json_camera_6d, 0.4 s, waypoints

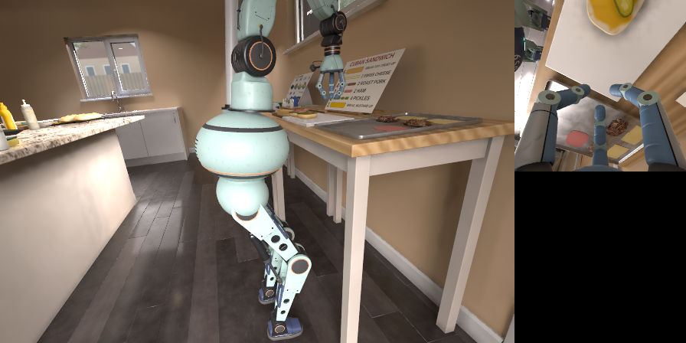R 302 -310 942, 8 94 33, 98 -14 16, 34, tips 0 -25 146, 21 12 146, -22 12 146. Base. Camera 1028, -9 -94 -32
{"arm": {"position": [0.302, -0.310, 0.942], "rotation": [-0.202, -0.314, 0.928, 0.976, -0.142, 0.165], "gripper": 0.034, "thumb": [0.000, -0.025, 0.146], "index": [0.021, 0.012, 0.146], "middle": [-0.022, 0.012, 0.146]}, "base": [0.000, 0.000, 0.000]}

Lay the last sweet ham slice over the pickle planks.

{"arm": {"position": [0.363, -0.269, 0.809], "rotation": [-0.192, -0.307, 0.932, 0.977, -0.147, 0.153], "gripper": 0.035, "thumb": [0.000, -0.025, 0.147], "index": [0.022, 0.013, 0.147], "middle": [-0.022, 0.012, 0.147]}, "base": [0.000, 0.000, 0.000]}
